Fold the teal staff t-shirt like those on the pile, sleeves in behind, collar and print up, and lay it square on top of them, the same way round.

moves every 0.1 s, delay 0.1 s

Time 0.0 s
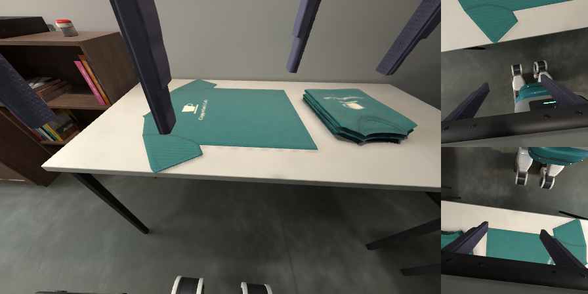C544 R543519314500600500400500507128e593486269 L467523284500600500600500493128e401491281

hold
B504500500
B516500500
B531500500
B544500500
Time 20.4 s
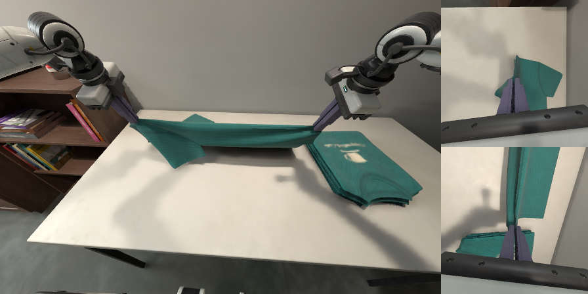C544 R579573352502594534506466594004e617511265 L421573362503594534506466594004e378524278

R501486514504500499500 L501486515504500500500
R501487514503500500500 L501487515504500500500
R502488513503500500500 L501488514504500500500e505493504
R502489512503501500500 L500489513503500500500
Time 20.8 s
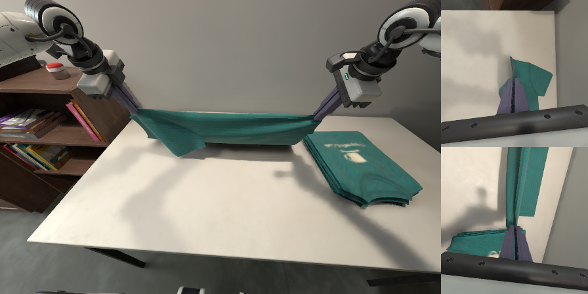C544 R579567359502592538506462592004e615509267 L422567369503592539506461592004e381522281

R501490512503500499500 L500490511503500500500
R500492510503500499500 L501492510503500500500
R501495506 L500495506
L500498502
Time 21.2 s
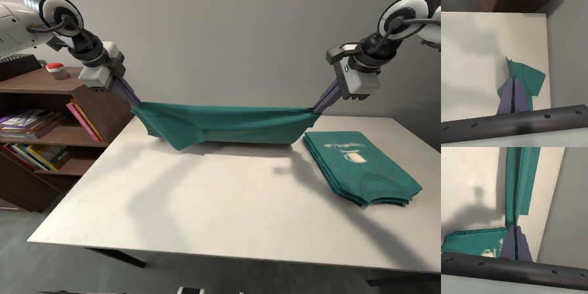C544 R579564363503591542506458591004e613508269 L422564374503591542506458590004e383520282

hold
hold
hold
hold
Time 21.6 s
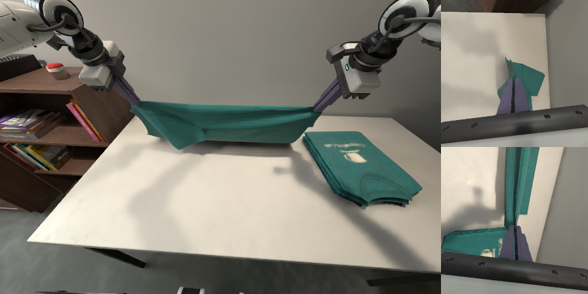C544 R580563363503591542506458590004e613508269 L422564374503590542506457590004e383520283

hold
R500500499 L499500499
hold
hold
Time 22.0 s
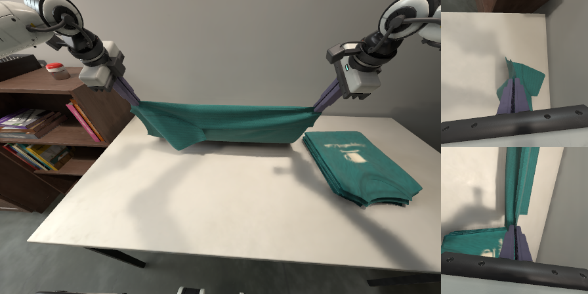C544 R579564363503591542506458590004e613508269 L422564374503591542506458590004e383520282

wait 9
R500501496 L500501496
R500503492 L500503492
R500504489 L499504489
R499504489 L499505488
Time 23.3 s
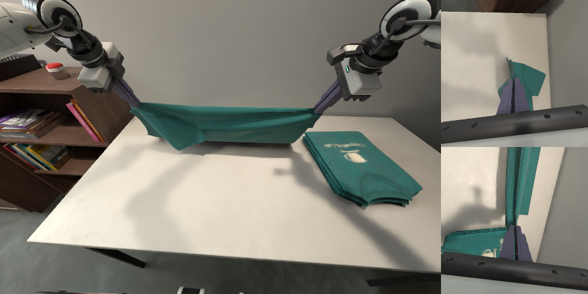C544 R579564362503591542506458590004e614508268 L422564372503590543506457590004e381521281

R499505488e505499492 L499505488
R500506488e506499491 L499506488
R499506487 L498506487
R499507486 L499507486
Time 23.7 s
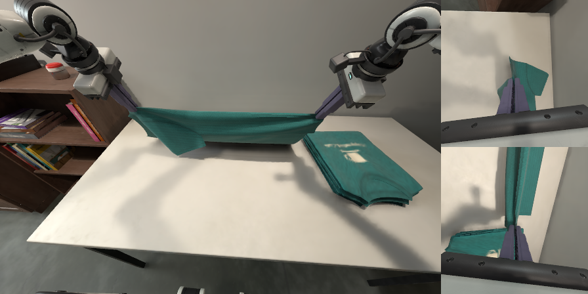C544 R579566356503591542506458590004e617508264 L422566367503590543506457590004e378522278

R499508485 L499509486
R500509485 L499510485
R500511485 L498510484
R499512484 L498511484
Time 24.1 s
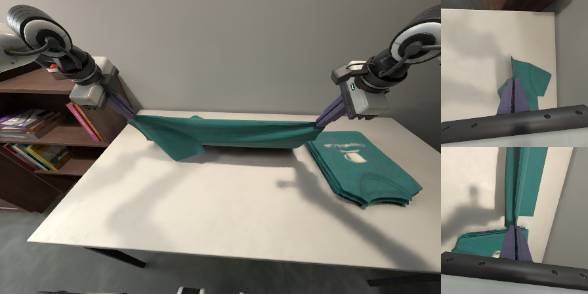C544 R579570350503590542506457590004e621510260 L421570360503590543506457590004e374524273

R499513483 L499513484
R499515483 L499515484
R499517483499500500500 L499516483499500500500
R498517483 L499517482
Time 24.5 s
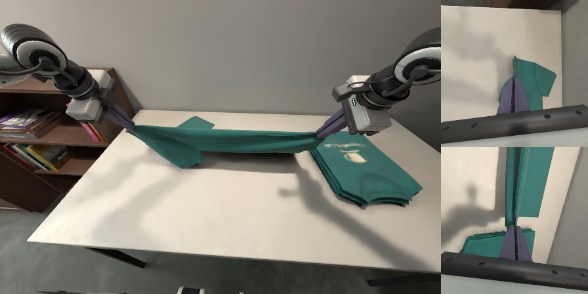C544 R578576343503591542506457590004e624513256 L421576353503590543506457590004e371527268

R499518483 L498518482
R499519482 L498519482
R499519481e506506490 L499519482
R499519481499500500500 L499519482499500500500
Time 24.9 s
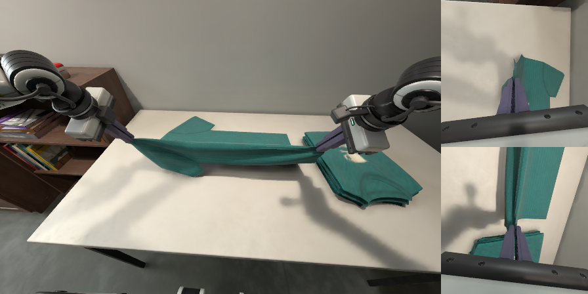C544 R578584335503591542506458591004e627517252 L420584345503591542506458591004e367530262

R499518482 L498519482
R499518482 L498518482
R499517482499500500500 L499516482499500500500
R499516483498500500500 L499516483498500500500
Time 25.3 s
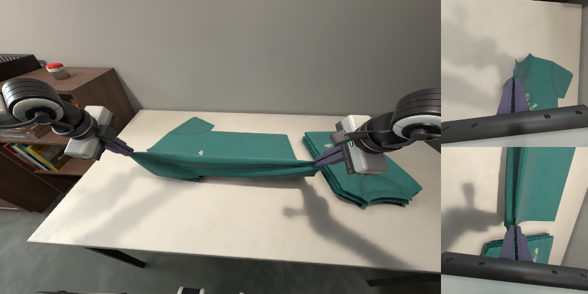C544 R577592327503591541506459591004e630520248 L420593337503591541506459591004e365533256

R499515484497500500500 L498516483497500500500
R499515483 L498515483
R499514483498500500500 L499514484498500500500
R499514484498500500500 L499514484498500501500
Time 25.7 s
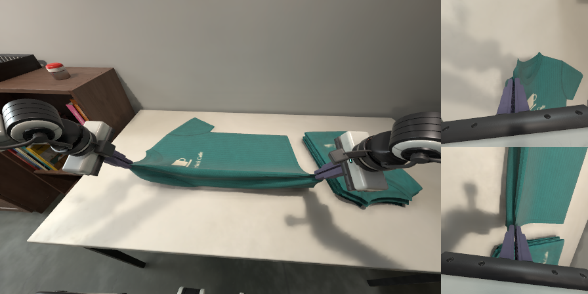C544 R577599319503592538506462592004e631524246 L419600330503592538506461592004e363535252

R500514485498500500500e503511494 L499514485498500501500
R499514485498500500500 L499513485498500500500
R499513485498500500500 L499513485498500500500
R499513486498500500500 L498513485498500500500
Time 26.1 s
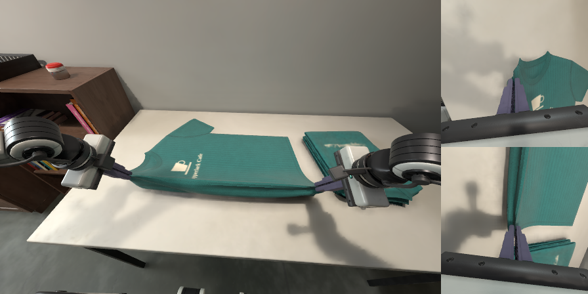C544 R576605313503593535506465593004e632527243 L419605323502593536506464593004e362536248

R499513486498500501500 L499513486498500500500
R499513486498500501500 L499513487498500500500
R500512487498500500500 L499512487497500500500
R499512487497500500500e500508499 L499512487
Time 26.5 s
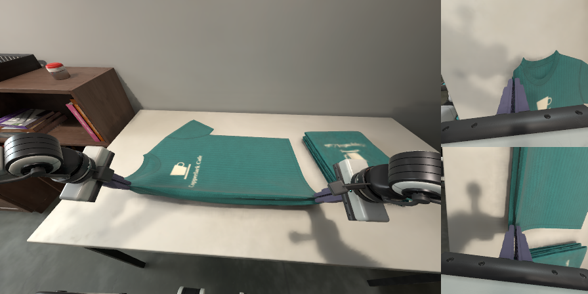C544 R576611306502594533506467594004e633530241 L419611317502594533506467594004e362537245

R499512488 L499512488498500501500
R500512488498500500500 L499512488498500501500
R500511489498500500500 L499510489498500500500
R499510490498500500500 L499510489498500500500
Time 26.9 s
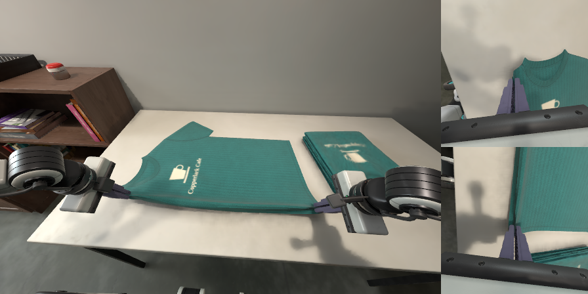C544 R576617301502596530506470595004e634533239 L418617312502595530507470595004e361538243

R499509490 L499510490498500500500
R499509490498501500500 L499509491498500500500
R500508492 L499508492
R500508493498500500500 L499508493499500500500
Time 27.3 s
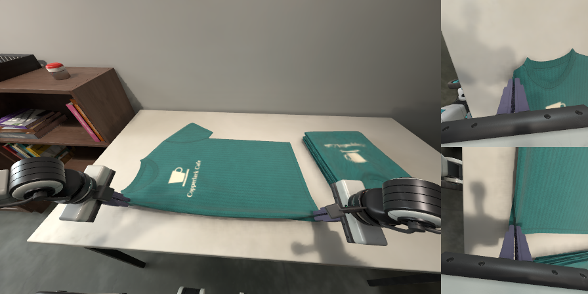C544 R575621297502596527507473596004e634534239 L418621307502596527507473596004e361538241

R500505495 L500505495
Re502504498
hold
hold
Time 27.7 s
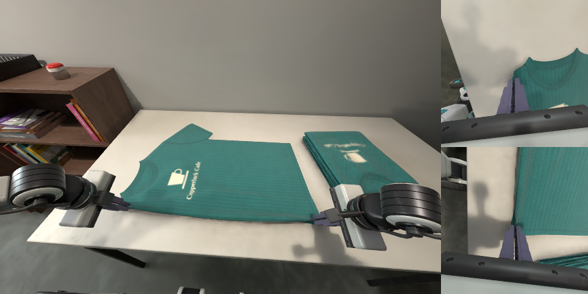C544 R575623295502597526506474596004e634535238 L418623305502596526506474596004e361538241

hold
R500500500500500500514 L499500500500500500515
R500500500500500500504 L500500500500500500505
R500500500500500500510 L500500500499500500510
L500499500
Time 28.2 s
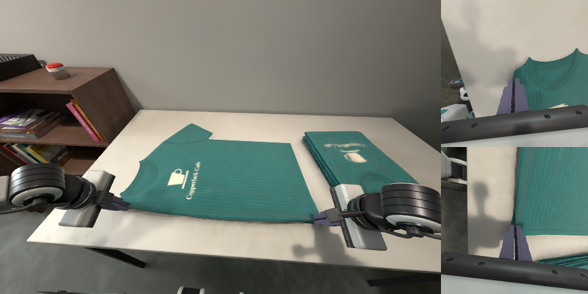C544 R575623295502597526506474596013e634536238 L418623305502596526506473596004e361538240

R500499499500500500506 L500499500500500500516
R500498499 L500498499
R500498498500500500517 L500498498500500500509
R499497496498500500500 L500497496498500501500
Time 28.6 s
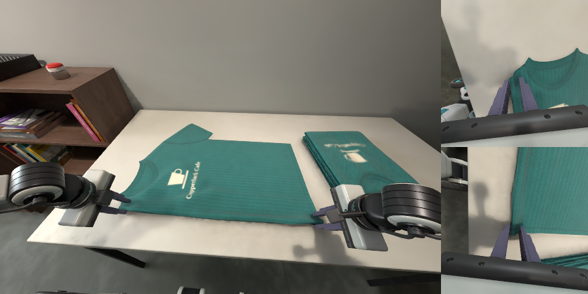C544 R575622294502597526507474596024e634536238 L418623305502597526506474596024e361538240

R499496494496500500508 L500496494496500501508
R500495494495500500500 L500495494495500500500
R500494494495500500503 L499494494495500500503
R499492496496500501500 L499492496495500500500
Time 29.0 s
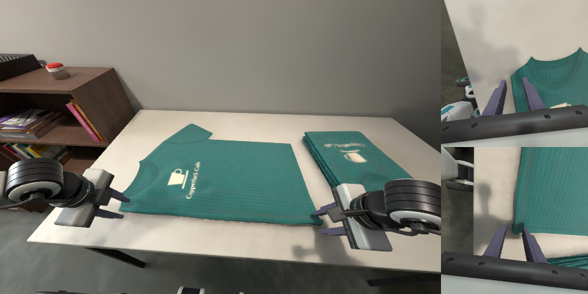C544 R575621292502598521507479598039e634535238 L418621303502598521507479598039e361538241

R500490499496500500500 L500490500496500500500
R501487503496500500500 L500487503497500501500
R500486506497500500503 L500486505497500501503
R500485507497500500500 L501485506497500500500
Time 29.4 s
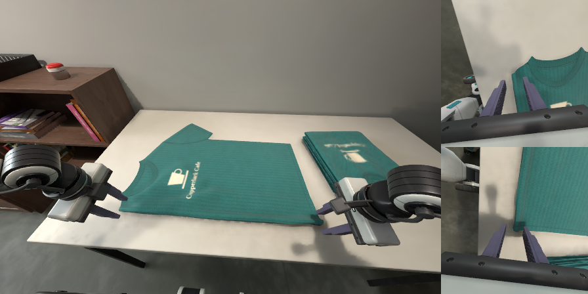C544 R575616292501599515507485599042e634534239 L417616302501599515507485599042e361538243

R501485507 L501485507498500500500
R500486507498500501500 L500486508498500500500
R500487507 L501488507498500500500
R501493505499500500500 L500493505
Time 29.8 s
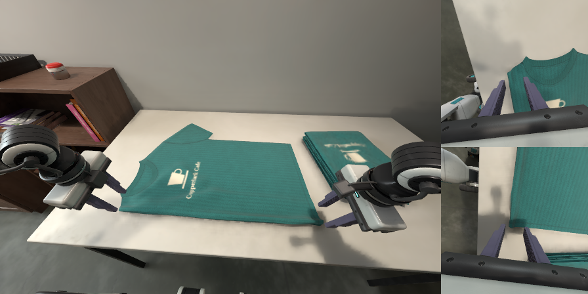C544 R575610295501599511507489599045e633531241 L418610305501599511507489599045e362537247

R501498502
hold
hold
R500499509 L501499508
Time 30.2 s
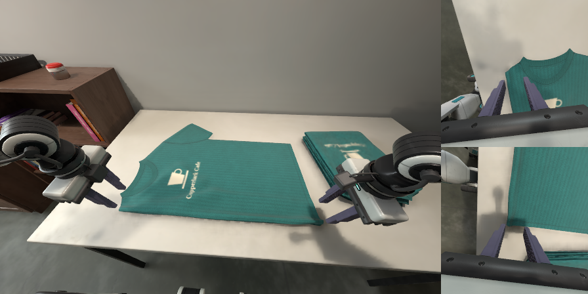C544 R575608296500599510507490599045e633531242 L418608306501599511507489599045e362536248

R501498517499500500500 L502498518499500500500
R501498522 L502497523
R502498524499500500500 L502497524499500500500
R502498526499500500500 L502498526499500500500
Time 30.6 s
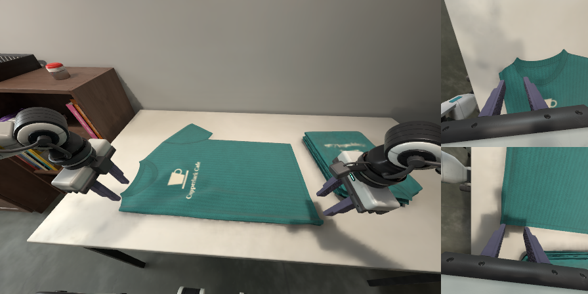C544 R576607302501600509507491599045e631529247 L418607313501600509507491599045e364536254

R502498527498500500500 L502498528499500500500
R502498529 L502498530499500501500
R502498530499500500500 L503499530498500501500
R502499530499500500500e487493522 L503499530
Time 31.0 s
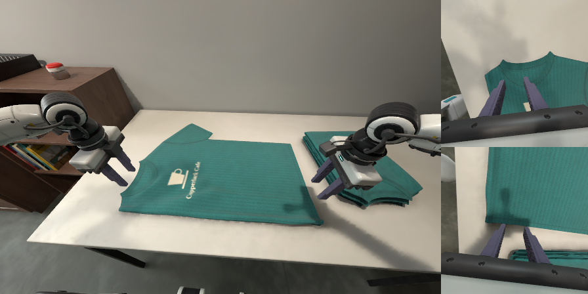C544 R576606314501600507507493600045e628528256 L419606325501600507507493600045e368536265

R502500531499500500500e487494521 L502499532499500500500
R502499531499500500500 L502500532499500500500
R501500531499500500500 L503501532499500500500e518497524
R502503532499500500500 L503502533e518497522
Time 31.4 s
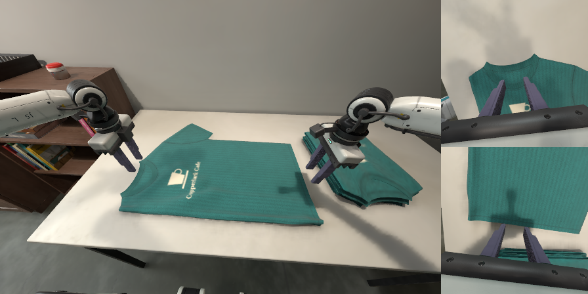C544 R577606328500600504507496600045e622526266 L420606339500600504507496600045e375536276

R502505534 L503504534500500500500
R502508534499500500500 L503508534
R501509534500500500497 L503510534500500501497
R502512531500500500500 L503512532500500501500
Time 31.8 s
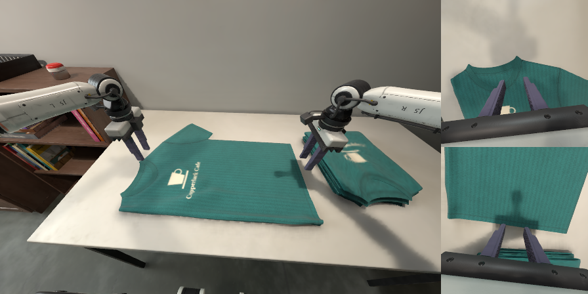C544 R578608342500600501507499600045e613528276 L422608353501600502507498600045e384536287

R502514527 L503513528499500500500
R501514522500500500500 L502514523
R501513518 L501514518
R501513512 L500513511
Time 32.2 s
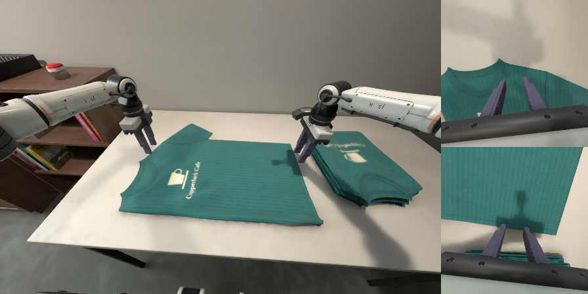C544 R578614354499600500507500600042e604532285 L423614366501600500507500600042e396539296

R501512507500500499500 L500512507
R501512504 L500512504500500501500
R500512503 L500512503
R500512502 L501512503
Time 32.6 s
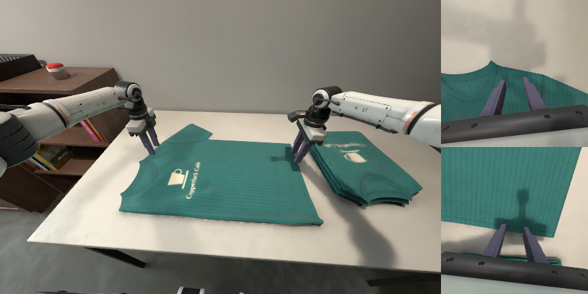C544 R579619358500600499507500600042e599536288 L423619369500600500507500600042e401542298

R500511502 L500512502
R500511501 L499510501
R500509501 L500508501
R500505500 L501505501
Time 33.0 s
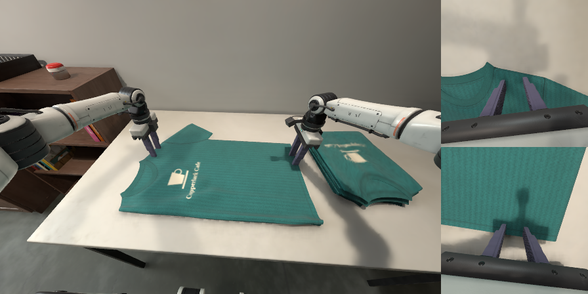C544 R579624359500600500507500600042e598539289 L423624370500600500507500600042e403544299

R500502500 L500502500
hold
R500501500
R500501500500500501494 L500501500500500500494
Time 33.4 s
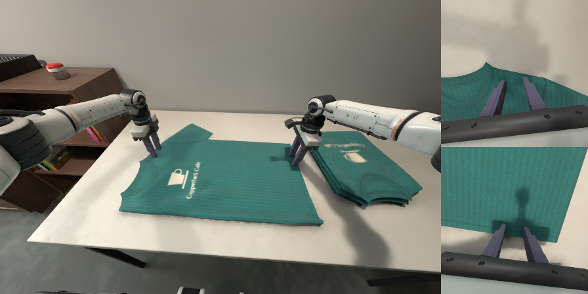C544 R579626359500600500507500600042e598539289 L423625371500600500507500600042e403545299

hold
R500501500500500500500
hold
hold
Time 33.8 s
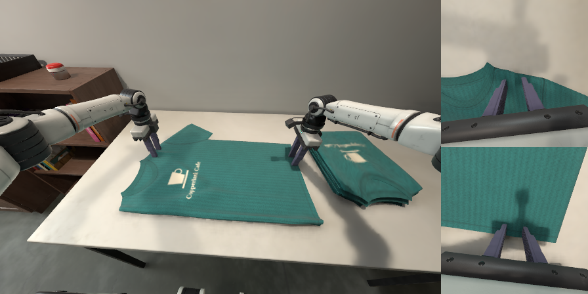C544 R579626359500600500507500600036e598539289 L423625371500600500507500600036e403545299

hold
R500501500500500500495 L500501500500500500495
hold
hold
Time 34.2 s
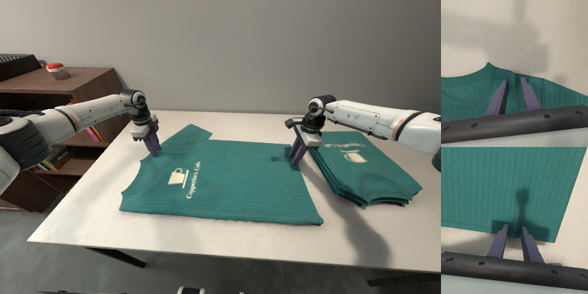C544 R579626359500600500506500600031e598539289 L423625370500600500507500600031e403545299

R500501500500500500495 L500501500500500500495
hold
hold
R500501500500500500494 L500501500500500500494
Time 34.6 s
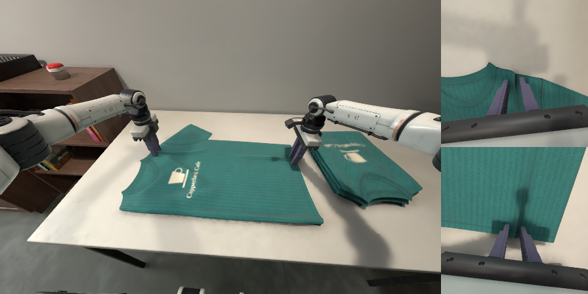C544 R578626359500600500506500600026e598539289 L423625370500600500507500600026e403545299

hold
hold
R501501501500500500495 L500501501500500500495
hold
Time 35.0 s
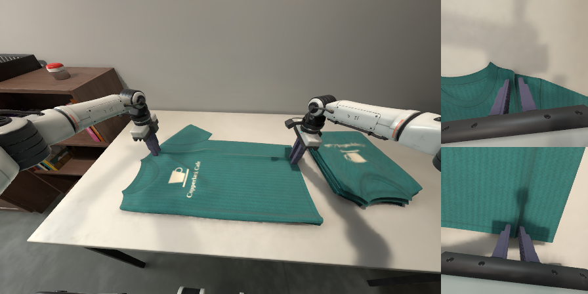C544 R579626359500600500506500600015e598539289 L423625370500600500507500600015e403545299

R500501500
hold
R500501500500500500495 L500501500500500500495
hold
hold
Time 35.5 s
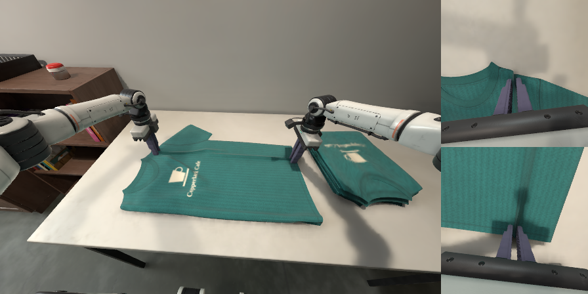C544 R579626359500600500506500600011e598539289 L423625370500600500507500600011e403545299

hold
R500501500500500500497 L500501500500500500497
R500501500500500500497 L500501500500500500497
hold
hold
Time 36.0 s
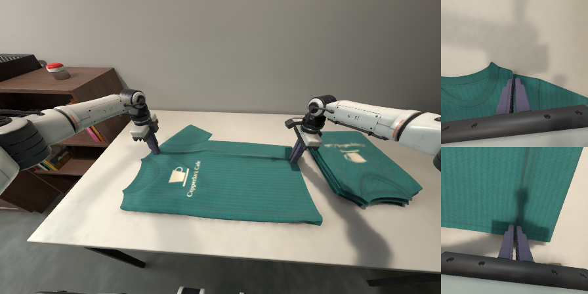C544 R579626359500600500506500600006e598539289 L423625370500600500507500600006e403545299

R500501501499500500495
hold
R500501500500500500500
hold
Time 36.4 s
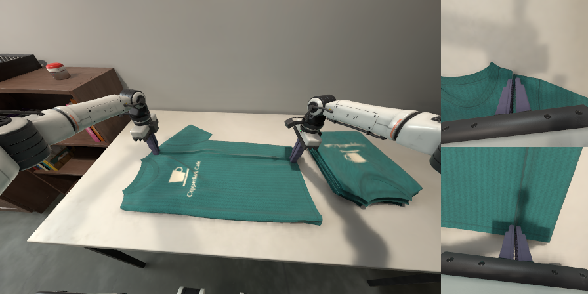C544 R578626359500600500507500600004e598540289 L423626370500600500507500600006e403545299

hold
hold
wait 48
R501496498 L499496498
R501491495 L499491494
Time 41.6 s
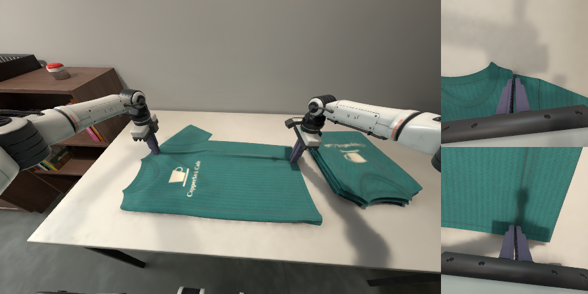C544 R578625359500600500507500600004e598539289 L423625370500600500507500600006e403545299

R500487493 L499487493
R500486492 L498486492500500500495
R500485491 L498485491
R500484491 L499485489
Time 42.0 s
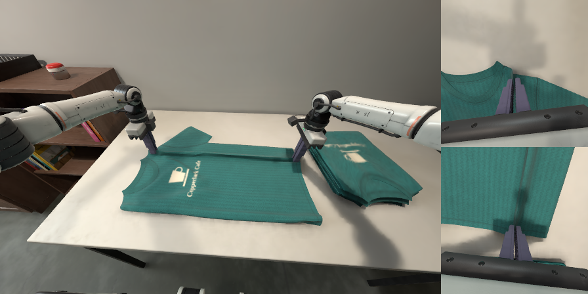C544 R579620356500600500506500600004e602536287 L422620367500600500507500600006e398542297

R500484489 L499483488
R500483487 L499483487499500500500
R499483486499500500500 L499483486
R499482485498500500500e508488492 L499482484498500500500
